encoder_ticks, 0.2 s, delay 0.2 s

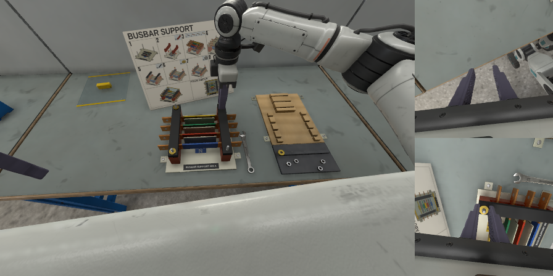R joints 86 25 -84 81 86 -94 -29, 525 -118 81, 0 0 -100, -100 9 0, 20. L joints 132 91 -119 128 -83 101 15, 310 390 141, 0 0 -100, -39 -92 0, 41. Torso joints 324. Base. Camera 138 -9 470, 52 -7 -85, -14 -99 0
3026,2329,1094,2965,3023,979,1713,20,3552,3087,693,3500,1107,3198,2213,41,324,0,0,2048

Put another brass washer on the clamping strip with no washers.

3021,2330,1093,2965,3019,983,1713,30,3552,3087,693,3500,1107,3198,2213,41,324,0,0,2048
